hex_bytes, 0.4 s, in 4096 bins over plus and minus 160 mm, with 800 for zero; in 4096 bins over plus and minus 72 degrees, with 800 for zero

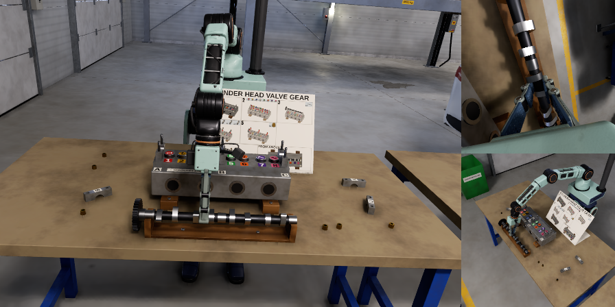R -32 526 818, 1 97 -25, 4 -25 -97, 23. Base. Camera 1387, 3 39 92, 100 -7 0

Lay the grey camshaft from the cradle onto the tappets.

800800800800800800FFF800800800
